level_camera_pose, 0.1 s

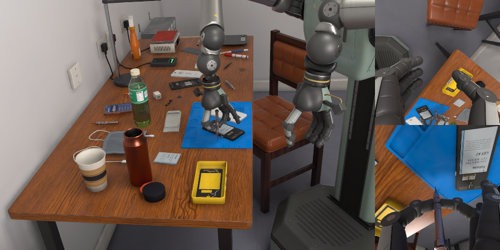R 47 699 1191, 8 99 -7, 71 0 70, 5, tips 0 -13 129, 23 81 144, 0 10 131, -23 81 144. L 245 554 861, -16 98 -8, -90 -18 -40, 52, tips 0 36 145, 23 -34 146, 0 -34 146, -23 -34 146. Base. Camera 770, -4 49 87, 100 8 0
R512675548508599493571500570005t500500500i500500500m500500500r500500500 L561638465484598492410482460052t500500500i500500500m500500500r500500500 B500500500

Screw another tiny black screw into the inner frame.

R512673559511599497532499595000t500522483i500501500m500467467r500501500
